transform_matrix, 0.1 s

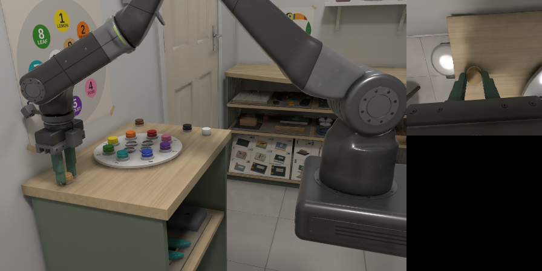R 695 148 23, 4 0 -100, 3 -100 0, 28. Base. Camera 136 750 383, 32 -89 -34, -94 -33 -3
matrix: 0.999 0.032 0.040 0.695 0.032 -0.999 0.003 0.148 0.040 -0.001 -0.999 0.023; gripper: 0.028
base: 0.000 0.000 0.000

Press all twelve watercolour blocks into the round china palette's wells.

matrix: 0.999 0.032 0.040 0.695 0.032 -0.999 0.002 0.146 0.040 -0.001 -0.999 0.046; gripper: 0.000
